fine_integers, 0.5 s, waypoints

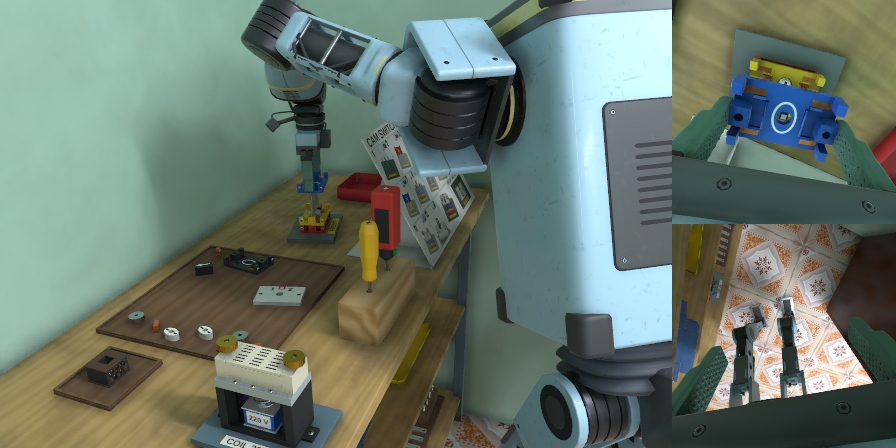R 330 -157 301, 0 0 -100, 0 -100 0, 110. L 561 379 132, 1 1 -100, 95 -31 0, 89. Base. Camera -723 545 572, 91 -15 -39, -18 -98 -4
32992,-15695,30071,-31410,-4,-73,11000,56111,37945,13205,-25404,-18414,-167,8924,0,0,0

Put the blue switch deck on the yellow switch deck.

33001,-15684,30061,-31411,-5,-70,11000,56038,37972,11905,-25380,-18414,-160,8521,2,-2,0
